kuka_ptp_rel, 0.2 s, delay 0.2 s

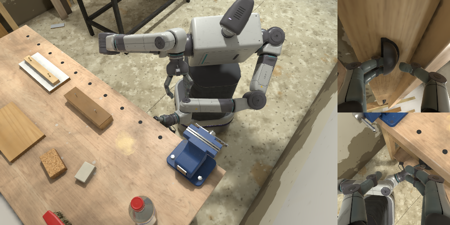R joints 12 101 58 131 -76 92 -41, 493 -278 241, 52 2 -86, 2 -100 -2, 50, tips 0 -34 146, 12 32 146, -12 33 146. L joints 82 -15 -87 81 122 28 106, 550 -447 54, 40 -88 26, -11 23 97, 15, tips 0 19 128, 12 -10 129, -12 -15 134. Torso joints 32. Camera 1088 -356 1014, -54 3 -84, 8 100 -2

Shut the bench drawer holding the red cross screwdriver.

R: PTP_REL {A1 -0.08, A2 -0.03, A3 -0.07, A4 -0.05, A5 -0.07, A6 -0.07, A7 -0.08}
R: GRIP(50.3)
L: PTP_REL {A1 -0.13, A2 -1.22, A3 0.54, A4 -2.16, A5 -1.46, A6 -0.90, A7 1.26}
L: GRIP(0.0)
